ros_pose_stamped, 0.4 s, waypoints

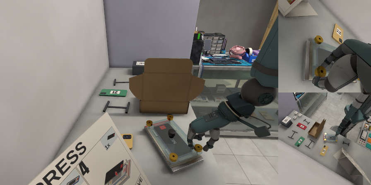R 387 241 53, 0 0 -100, 83 56 0, 15, tips 17 26 124, 15 67 125, 6 45 71. Base. Camera 291 636 452, 59 -64 -49, -73 -68 1
pose: {position: {x: 0.3870, y: 0.2405, z: 0.0525}, orientation: {x: -0.468, y: -0.884, z: 0.002, w: 0.001}}
gripper: {position: 0.0150}
thumb: {thumb_x: 0.0171, thumb_y: 0.0258, thumb_z: 0.1238}
index: {index_x: 0.0151, index_y: 0.0667, index_z: 0.1254}
middle: {middle_x: 0.0062, middle_y: 0.0449, middle_z: 0.0706}
base: {forward: 0.0000, left: 0.0000, turn_left: 0.000}

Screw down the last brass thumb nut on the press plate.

pose: {position: {x: 0.3871, y: 0.2405, z: 0.0531}, orientation: {x: -0.467, y: -0.884, z: 0.001, w: 0.001}}
gripper: {position: 0.0052}
thumb: {thumb_x: -0.0006, thumb_y: 0.0331, thumb_z: 0.1240}
index: {index_x: 0.0313, index_y: 0.0593, index_z: 0.1257}
middle: {middle_x: 0.0061, middle_y: 0.0448, middle_z: 0.0706}
base: {forward: -0.0001, left: 0.0000, turn_left: 0.000}
